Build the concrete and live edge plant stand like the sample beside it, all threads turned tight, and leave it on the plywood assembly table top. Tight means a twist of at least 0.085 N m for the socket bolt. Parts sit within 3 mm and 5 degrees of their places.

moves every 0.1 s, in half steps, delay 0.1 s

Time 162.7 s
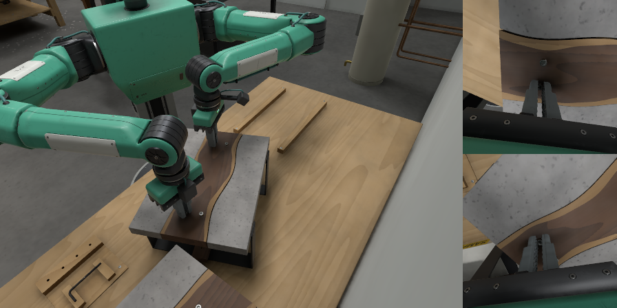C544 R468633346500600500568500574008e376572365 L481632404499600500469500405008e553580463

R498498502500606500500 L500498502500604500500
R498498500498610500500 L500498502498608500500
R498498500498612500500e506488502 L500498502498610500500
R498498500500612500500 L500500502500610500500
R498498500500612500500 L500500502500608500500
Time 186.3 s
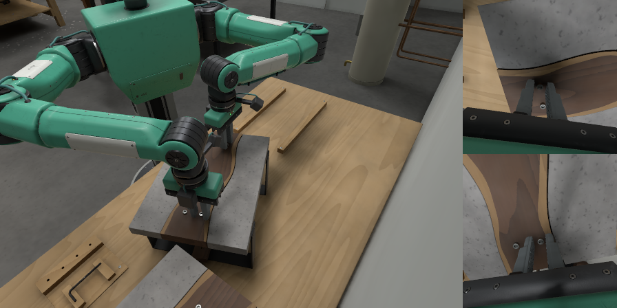C544 R478632343501600500598500481018e386572366 L491632402499600500458500409019e556589467

R500498502500392500500 L498498502500386500500
R498498502500392500500 L498498502500392500500e498492498
R498498502500392500500 L500498502500430500500
R500498502500398500500
R500500502500436500500
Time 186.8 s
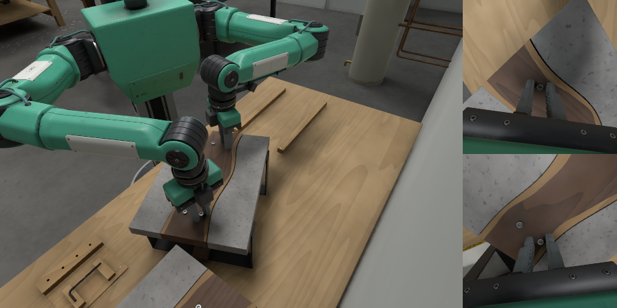C544 R478632343500600500571499570018e386574365 L491631401500600500546500411019e556587467

R500498502500476500500
L498498502500500500500
R498498502500500500481 L498498502500500500481
hold
R500498502
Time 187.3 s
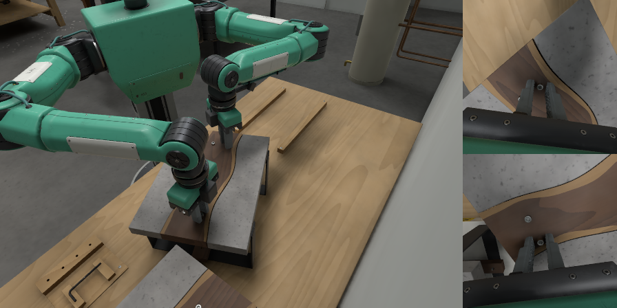C544 R478632343500600501548499587011e386575365 L491632402499600500547500412015e556587467

hold
R498498500498508500500 L500498502500508500500
R498498500498546500500 L500498502500546500500
R498498500500588500500 L500498502500588500500
R498498500500612500500e508492502 L500498502500610498500
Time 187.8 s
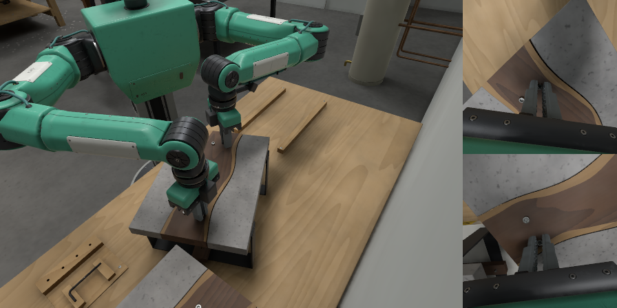C544 R478632344500600500559499581009e386575365 L491632401499600500535500406008e556588467

R498498500498616502500 L500498502500614498500
R498498500498616502500 L500498502498614500500
R498498500498616500500 L500498502498614500500
R498498500498618500500e506486504 L500498502500616498500
R498498500500616500500 L500500502500616498500
